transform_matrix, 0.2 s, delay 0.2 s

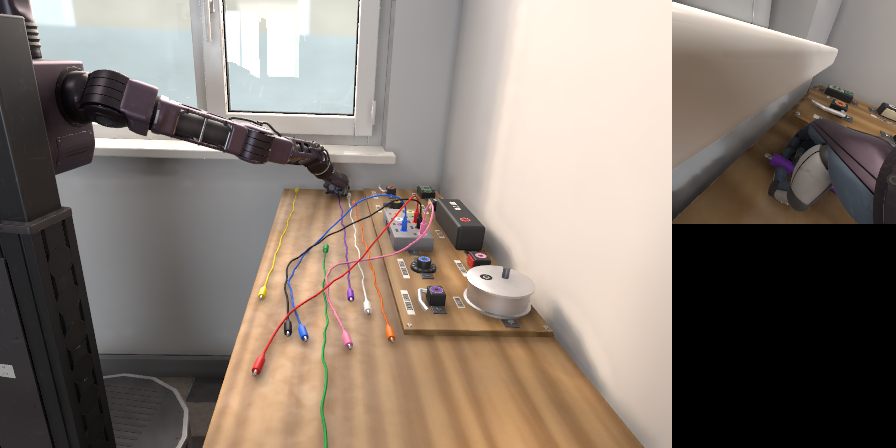R 573 -574 -2, 42 13 -90, 31 -95 0, 3, tips 15 27 90, 16 50 91, 5 36 62, -8 34 56, -18 33 50. Base. Camera -790 -745 420, 93 11 -36, 13 -99 3
matrix: 0.855 0.309 0.417 0.573 0.278 -0.951 0.134 -0.574 0.438 0.001 -0.899 -0.002; gripper: 0.003; thumb: 0.015 0.027 0.090; index: 0.016 0.050 0.091; middle: 0.005 0.036 0.062; ring: -0.008 0.034 0.056; little: -0.018 0.033 0.050
base: 0.000 0.000 0.000

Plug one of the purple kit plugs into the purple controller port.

matrix: 0.854 0.309 0.418 0.573 0.279 -0.951 0.134 -0.574 0.439 0.002 -0.899 -0.002; gripper: 0.000; thumb: 0.017 0.047 0.080; index: 0.019 0.031 0.080; middle: 0.006 0.036 0.056; ring: -0.008 0.034 0.053; little: -0.017 0.033 0.047
